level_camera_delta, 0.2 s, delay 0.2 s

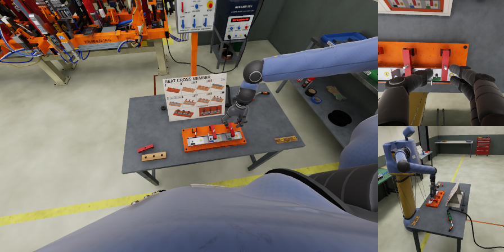R 262 711 453, 1 100 0, 99 -1 11, 38, tips 0 -30 177, 15 28 178, -15 33 179. Base. Head -8 58. Camera 844, 0 85 53, 100 1 0

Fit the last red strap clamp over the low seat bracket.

R391497480500528499498t500500500i500500500m500496499 B500500500
